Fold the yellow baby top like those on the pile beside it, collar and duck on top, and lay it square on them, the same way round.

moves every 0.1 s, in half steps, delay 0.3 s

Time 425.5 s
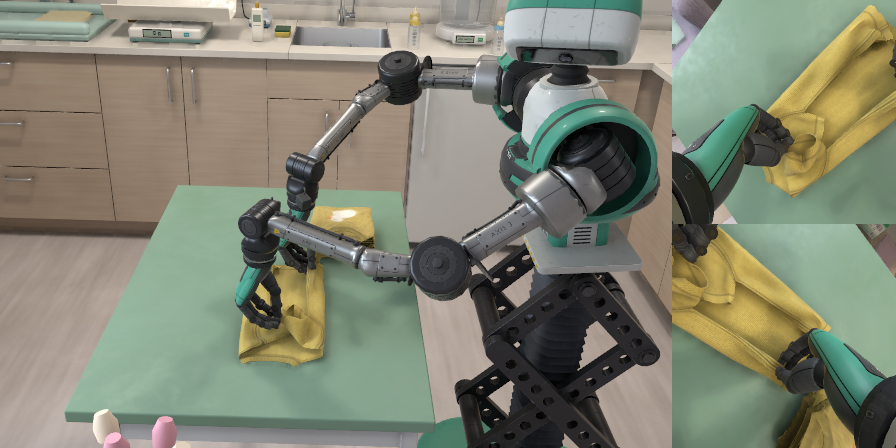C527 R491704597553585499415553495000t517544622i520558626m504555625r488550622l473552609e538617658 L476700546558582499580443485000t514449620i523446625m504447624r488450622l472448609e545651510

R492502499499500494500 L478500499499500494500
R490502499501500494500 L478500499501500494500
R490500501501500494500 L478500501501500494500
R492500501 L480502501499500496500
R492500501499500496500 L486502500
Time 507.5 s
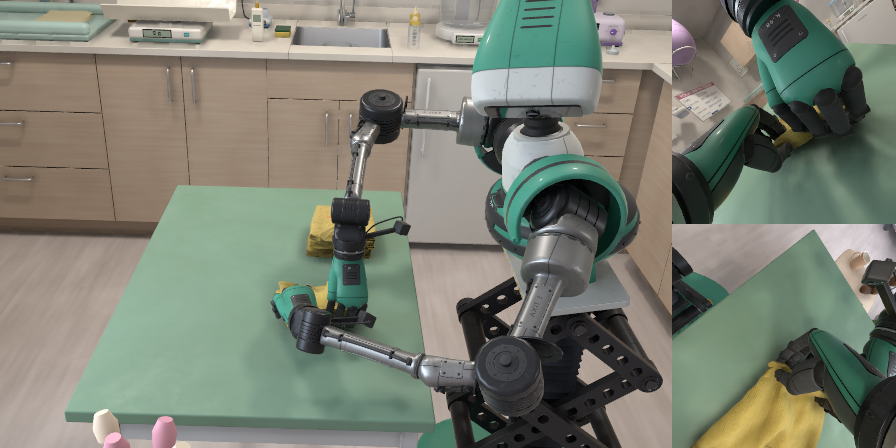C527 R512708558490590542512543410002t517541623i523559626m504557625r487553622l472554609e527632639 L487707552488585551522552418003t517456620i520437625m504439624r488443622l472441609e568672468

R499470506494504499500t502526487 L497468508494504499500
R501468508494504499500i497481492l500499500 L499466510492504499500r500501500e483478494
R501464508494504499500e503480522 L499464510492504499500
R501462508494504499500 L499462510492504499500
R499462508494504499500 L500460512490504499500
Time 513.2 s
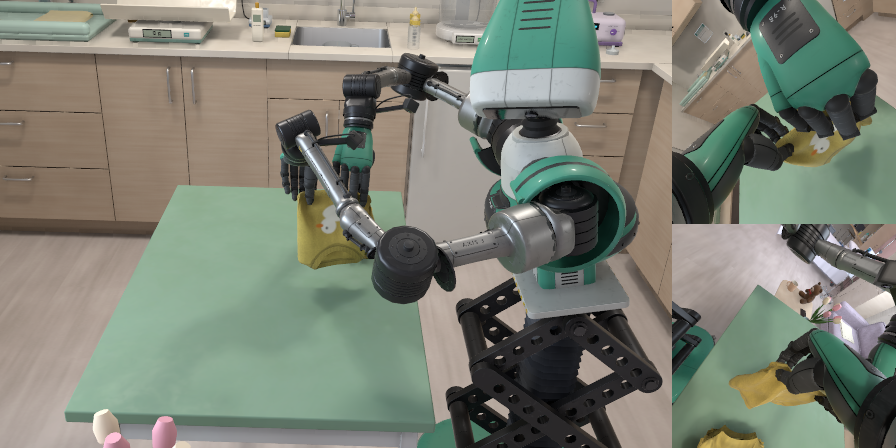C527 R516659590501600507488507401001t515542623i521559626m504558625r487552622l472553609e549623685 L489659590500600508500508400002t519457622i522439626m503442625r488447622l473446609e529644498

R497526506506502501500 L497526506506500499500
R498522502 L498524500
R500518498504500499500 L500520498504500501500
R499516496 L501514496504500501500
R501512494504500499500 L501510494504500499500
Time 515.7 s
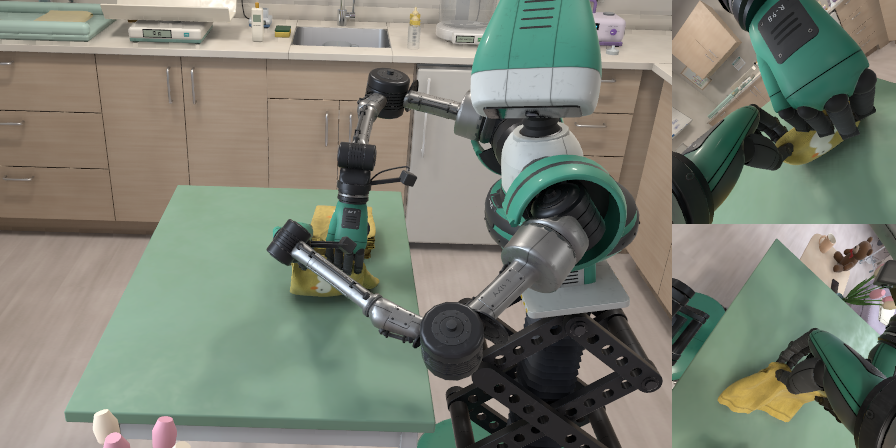C527 R514687570501592539488539409001t515542623i521559626m504557625r488552622l472553609e531625657 L487687570500592539500539408002t518457622i521438627m503442625r488448622l473446609e548666480

R502534473506500501500 L500536474508500499500
R501534478506500501500 L501534476506500501500
R501532480506500499500 L501534480506500501500
R502532482506500499500 L502532484506500499500
R502528486504500501500 L500528486504500499500
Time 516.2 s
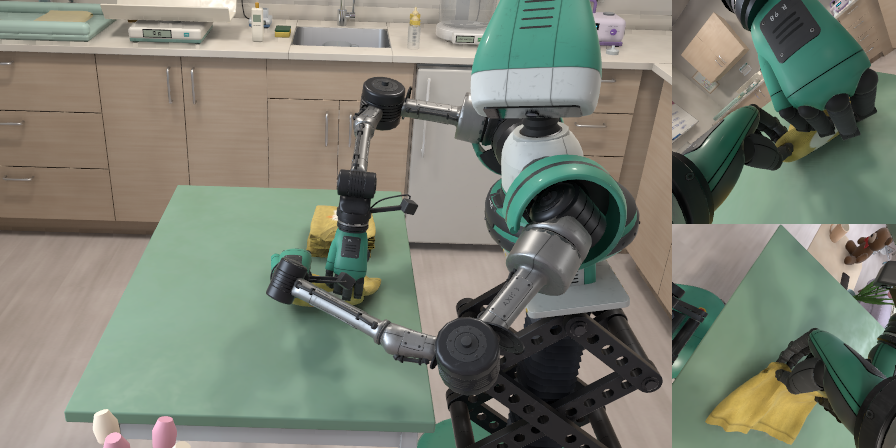C527 R514696562501589546488545412001t515542623i521559626m504557625r488552622l472553609e528627644 L487696562501589546500546411001t518456622i521438627m503442625r488448622l473446609e554671477

R503524490504500501500 L501524490504500499500e506504497
R501514494 L501516496
hold
L500498500
hold
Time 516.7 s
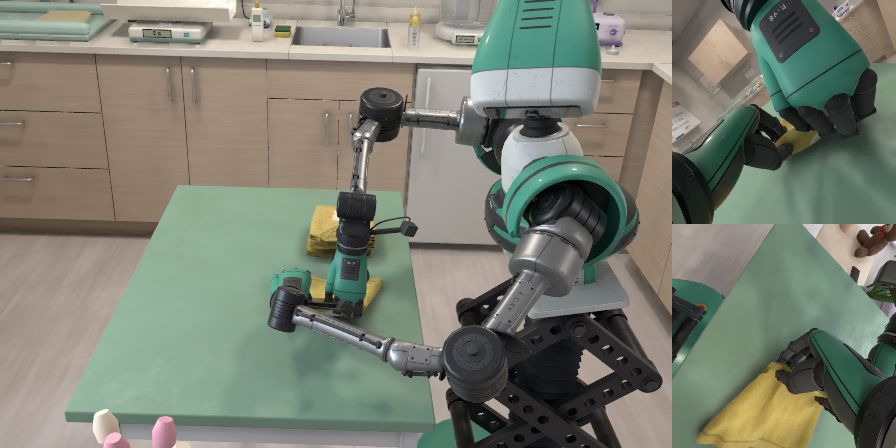C527 R514704558501587550488550414001t515542623i521559626m504557625r488552622l472553609e526630636 L487704558501586550500550414001t518456622i521438627m503442625r488448622l473446609e557674476

R500500500498500500500
R500500498494500501500t502519492i499486495m501494497r500501500l500502500 L500498498494500501500t499484493i499517494m501507497r500498500l500498500
R500498498490500499500t501504498i499494498m500498499r500505500l500506500 L500498498490500499500t498498500i500509497m501502499r500494500l500495500
R500496498488500500500t500492501i500502499m500504500r500510500l500508500 L500498498488500500500t497510502i500501499m501497500r500490500l500495500
R500498498486500500500i500500499m500502500r500506499e501500520 L499498496486500500500t497509502i501502499m500499500r500494500l500494500
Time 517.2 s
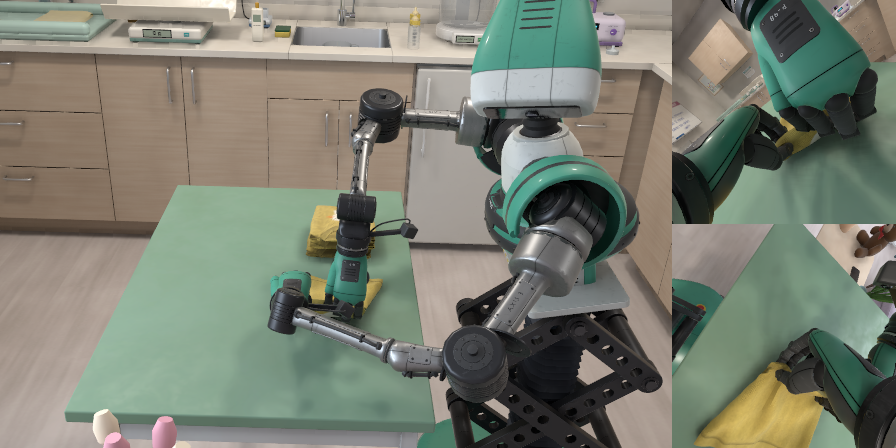C527 R514704558501588548488548413001t515542623i521559626m504557625r488552622l472553609e526631637 L487704558501587549500549413002t518456622i520438627m503442625r488448622l473446609e557673476

R501498496486500500500t500488501i500506500m500507500r500508499l500507500 L499498494486500500500t497513501i500496499m500495500r500493500l500493500
R501498496488500500500t500493501i500503500m500503500r500503500 L501498496486500500500t497508501i500499499m500498500r500498500l500495500
R501498496488500500500t500493500i500506500m500506500r500506500l500507500 L501498496486500500500t499508500i500494500m500494500r500494500l500493500
R499498496486500500500t500499500i500502500m500502500r500503500l500504500 L499498496488500502500t500501500i500498500m500498500r500497500l500497500
R498498498486500500500t500496500i500506500m500505500r500506500l500506500 L499498496488500502500t501503500i500494500m500495500r500494500l500494500
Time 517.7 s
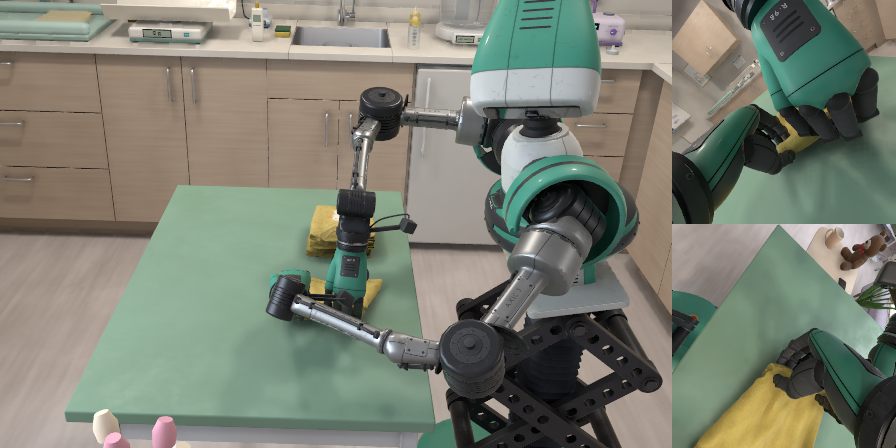C527 R514704556501593538488537408019t515529624i521563625m504563625r488563621l472564609e527632642 L487704557501593538500538407019t515471625i521437625m504437626r488437622l473436609e555670475

R500498498488500500500i500504500m500504500 L501496496488500500500
R501494494490500501500 L501492494490500499500
R501490492494500501500 L501488492
R501486492496500499500 L501486492496500501500
R501482492494500499500 L501482492496500501500
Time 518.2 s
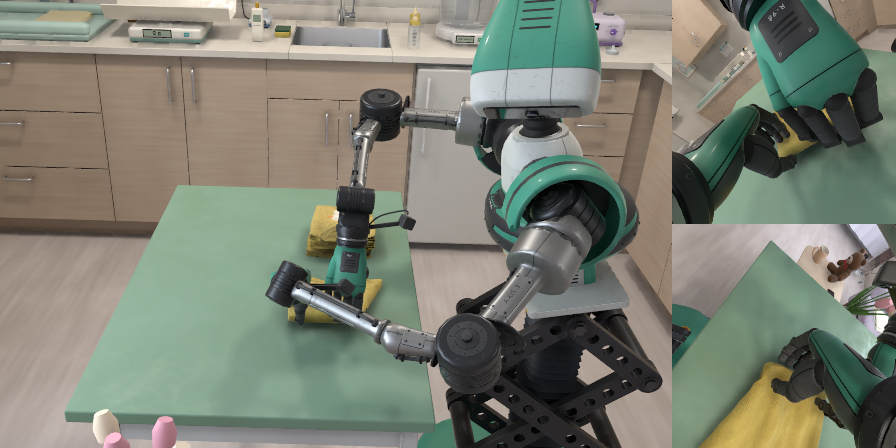C527 R514703555500596527488527404029t515525624i521569625m504569625r488570622l472571609e527634647 L487703555500596528500528404029t515475625i521431625m504431626r488431622l473429609e553667475

R501478496492500501500 L499480494496500501500
R502478498492500501500 L500478498496500499500
R502476502492500501500 L502476502494500499500
R503476506492500499500 L503474504494500501500
R502474512492500499500 L501474508494498501500
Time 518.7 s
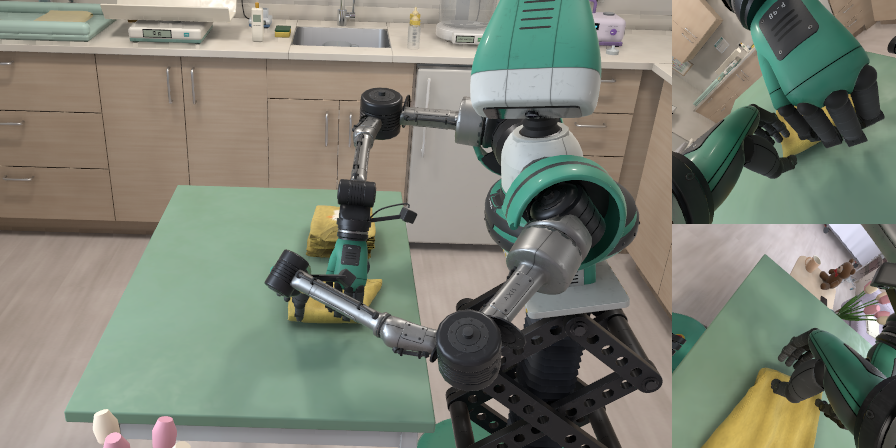C527 R514699553500598521488521403030t515525624i521569625m504569625r488570622l472572609e528634649 L487699553500597524500524403030t515475625i521430625m504431626r488430622l473429609e553665474

R504476516492500499500 L502474516494498499500
R505478524490500501500e511490537 L501476524494500499500
R504480530490500501500 L502480528494500501500
R507482535490500499500 L503480536494500501500
R510486541490500499500 L505484540492500501500
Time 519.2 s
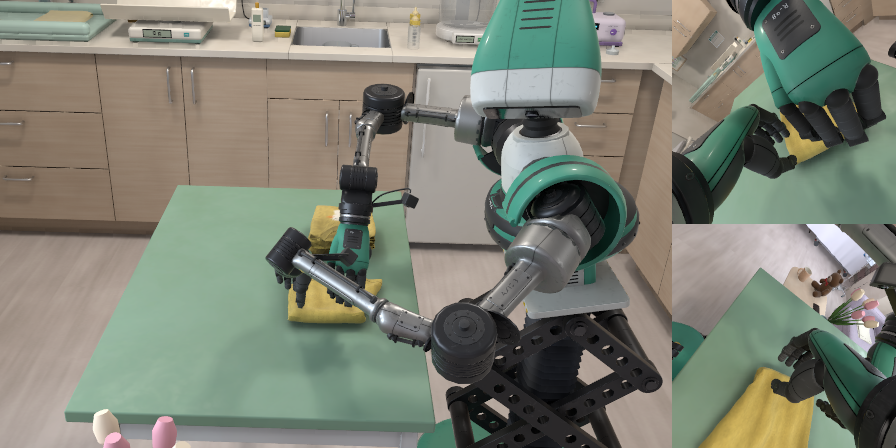C527 R515693556500599513488513402030t515524624i521569625m504569625r488570622l472572609e530632656 L487693556500598518501518402030t515475625i521430625m504431626r488430622l473429609e550662475

R508492545490500499500 L504488544492500501500e474488520
R509496549492500499500 L505494548494500499500
R511500551492500499500 L505498550494500499500
R511504551490500499500 L505500550494498501500
R511510553490500501500 L505504550494498501500
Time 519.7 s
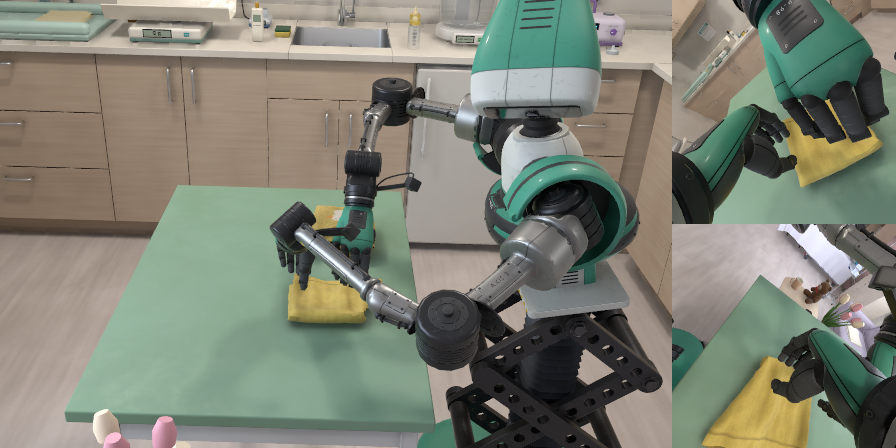C527 R518689567499600504488503401030t515524624i521569625m504569625r488570622l472572609e537634671 L488689567500599512501512401030t515475625i521430625m504431626r488430622l473429609e544660480

R509512551492500501500e544508555 L505508550494500501500
R509514549492500499500 L505512548494500501500
R508516545492500499500 L504512544494500501500
R507518539494500499500 L505516540494500501500
R505516536494500499500 L503514534496500501500
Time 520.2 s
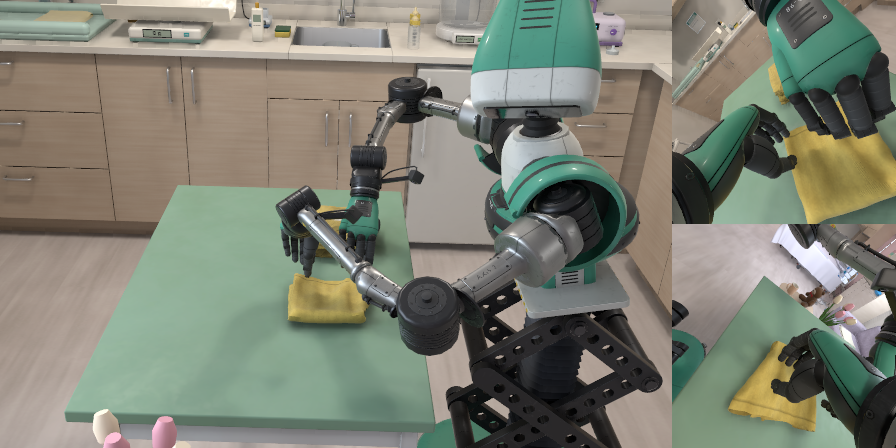C527 R520691578499600495488495401030t515524624i521569625m504569625r488570622l472572609e546637684 L490691578500600507501507400030t515475625i521430625m504431626r488430622l473429609e539660487

R504516530494500499500 L502514528496500501500
R504516526494500501500 L501514524
R503514520496500501500 L503512520496500501500
R502512514496500501500 L502512514
hold
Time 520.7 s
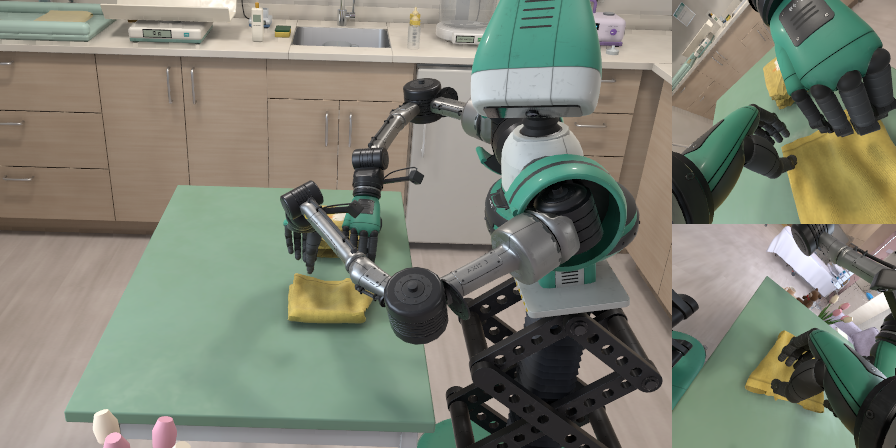C527 R522696588499599488488488401030t515524624i521569625m504569625r488570622l472572609e558641694 L490695588500600502501502400030t515475625i521430625m504431626r488430622l473429609e535661496

R500502502
hold
hold
R500504502 L500504500498500500500
R501508504 L500508502494500501500
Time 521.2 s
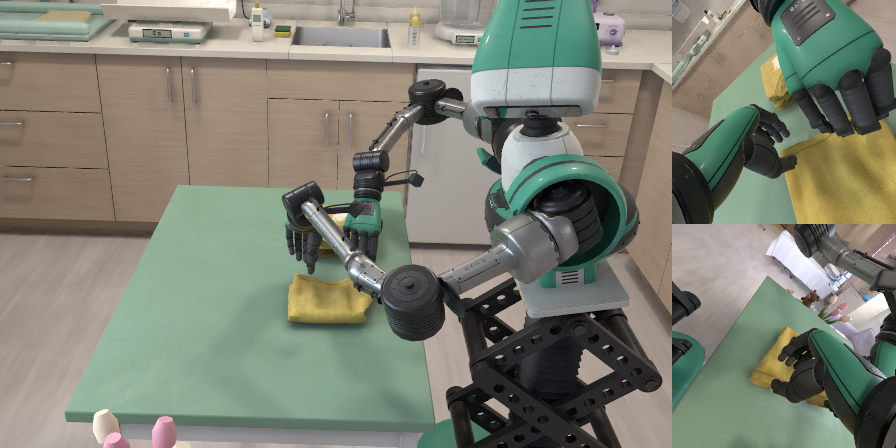C527 R522698590498599486488486402030t515524624i521569625m504569625r488570622l472572609e560641695 L491697590500600500501500400030t515475625i521430625m504431626r488430622l473429609e534661498

R501514504 L500512502492500501500
R503516504 L500514502492500499500
R503520504 L500518502492500499500
R503522504 L500520502492500499500
R500524502 L500520502492500501500
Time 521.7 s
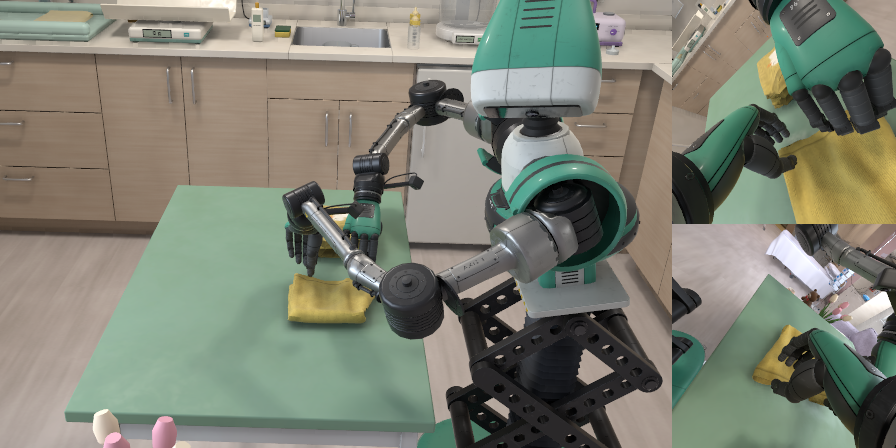C527 R523701591498599486488486402030t515524624i521569625m504569625r488570622l472572609e561642696 L491699590500600495501495400030t515475625i521430625m504431626r488430622l473429609e534661500

R500522502 L500518502492500501500
R502520502 L500516502492500499500
R502516500 L500512500494500499500
L500506500496500501500
R500502500
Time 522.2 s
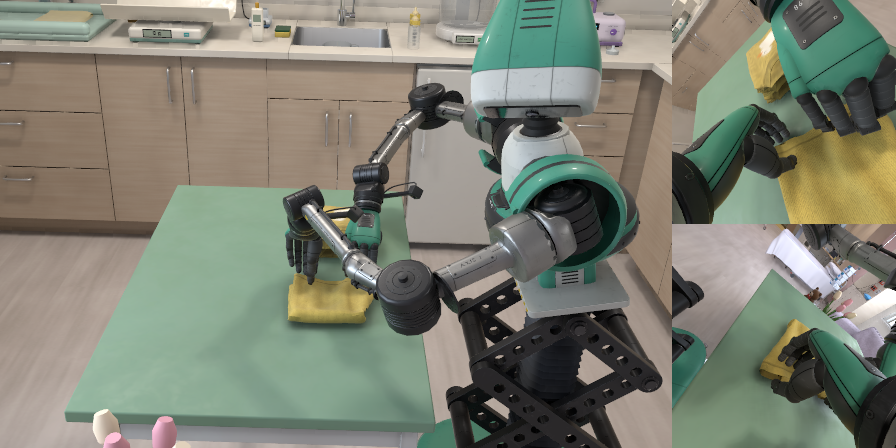C527 R523706591498599486488486402030t515524624i521569625m504569625r488570622l472572609e561644695 L491704590500599489501489401030t515475625i521430625m504431626r488430622l473429609e533661502

hold
hold
R500502498t500503500r500496500l501496500 Lt500498500i500502501m500501500r500502500l500502500
R499504496t500508499i500497500m500498500r500494500l501495500 L501500496t500497500m500503500r500503500
R499504496t501518496i500492499m500496499r500495500e494496497 Lt500493499i500502500r500506500l500506500
R499504496t502519495i499491498m500495499r500497500l500497500 L499498494t501483496i500507498m500505499r500506500l500506500e499494492
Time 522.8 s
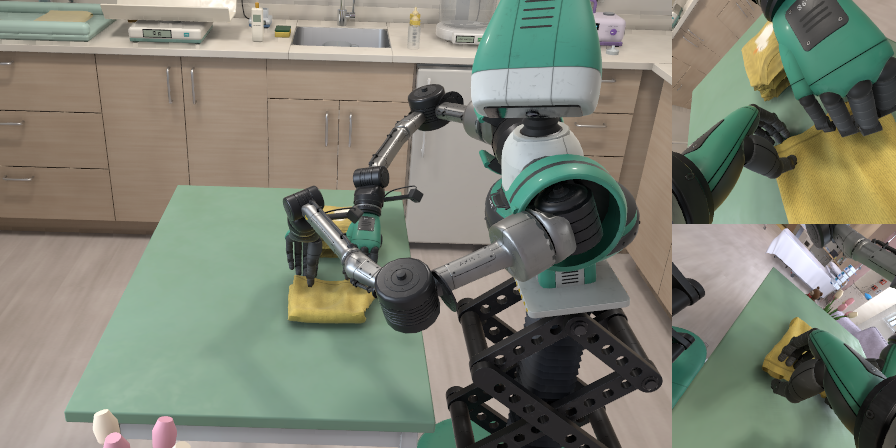C527 R523708591498599486488486402030t515525624i521569625m504569625r488569622l472571609e561645695 L491705590500599486501486401029t515475625i521431625m504431626r488431622l473429609e532661503

R499502494t502522492i499488497m500492498r500497500l500497500 L499498494t502475491i500513496m500507497r500505500l500505500
Rt502519492i499488496m501492498r500497500l500496500 Lt503475490i499514496m500508497l500503500
R501498496i500490497m501493498r500497500 L501498496t502483493i499510497m500506498r500502500l500503500
R501498496i500489496m500495499r500497500l500497500 L501498496t502486494m500505499r500502500
R499498494t502513494i500487496m500496499r500497500l500497500 L501500496t502485493i500512496m500505499r500503500l500502500
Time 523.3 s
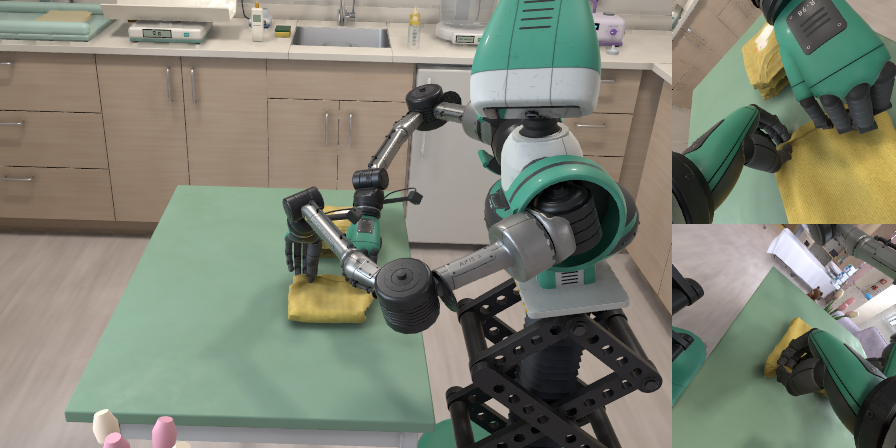C527 R523708590498599486488486402000t517547619i520560624m504561623r488562622l473564609e560645695 L491705589500599486501486401000t516455619i521440624m504439623r488438622l472436609e532661502

R499500494m500496499r500497500l500497500 L501500496t502485493i500513496m500505499r500503500l500502500
R499500496t501514493i499486495m500496499 L499498496t502484492i500514495m501505498r500503500l500503500
R501498496m500496499r500498500l500498500 L499498496m501506498
Rt501513494i499486495l500498500 Lt502486493i499513495m500505498r500502500l500502500
Rt501512495i500487496r500499500 Lt501487495i499512496
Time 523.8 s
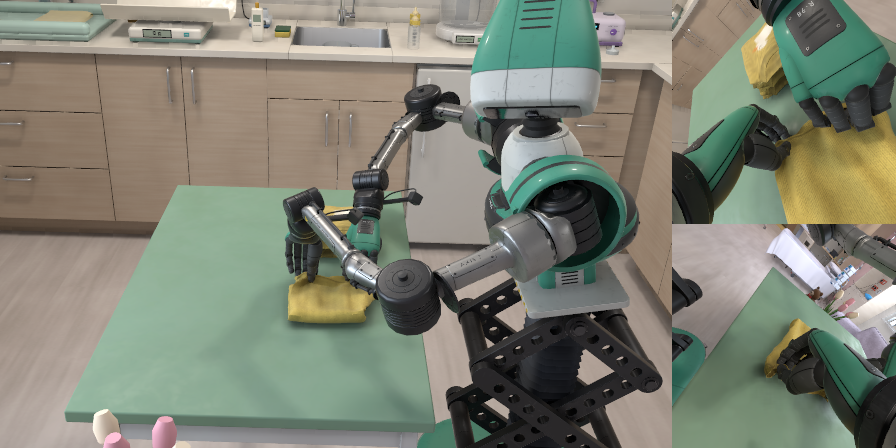C527 R522708589498599486488486402000t517548619i521560624m504557623r488557621l473560609e559645694 L491705588500599486501486401000t516453620i521439625m504442624r488442622l472440609e533661501

R500500500t501510495 Lt501489495
Rt502515493i500485495m500496499r500499500l500499500 Lt502484492i500515495m501505498r500501500l500501500
Ri499484494 Lt502483492m501506498
R500500498t502516492i499484494m500496499l500499500 Lt502483491i499516494r500501500
Rt502517491i499483494m500496498r500499500l500499500 Lt502482491m500507498r500501500l500501500
Rl500499500 Li498517494r500501500
Rm501496498l500499500 Lr500501500
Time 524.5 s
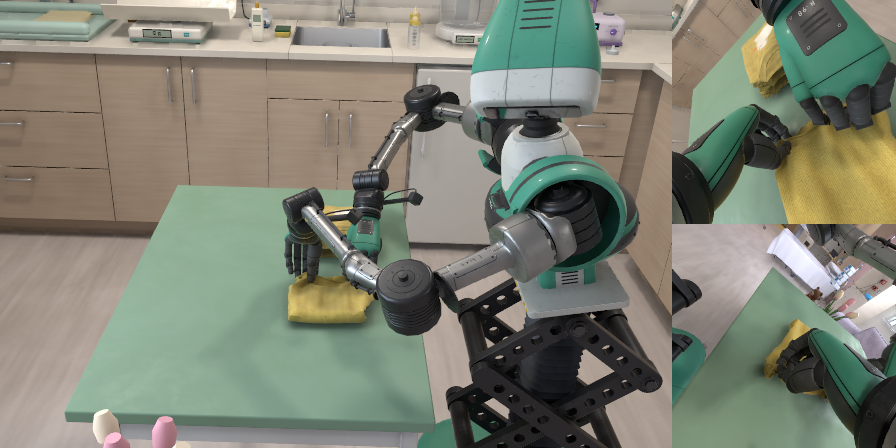C527 R522708589498599486488486402000t517548620i521560625m504555623r488555621l472557609e558645694 L491705588500599486501486401000t517453620i522439625m504443624r488445622l472443609e533661501

Rt502518491r500499501l500499500 Lt502481491m501507497r500501500l500501500
Lt502481490r500501500
Ri500483493 Lt502480490i499518493r500501500l501501500
Ri499482493m500495498 Lr500501500l501501500
Ri499482493
Rl500499500
hold
R500496500 L502496498r500501500
R499484496504500499500 L501486496506500501500
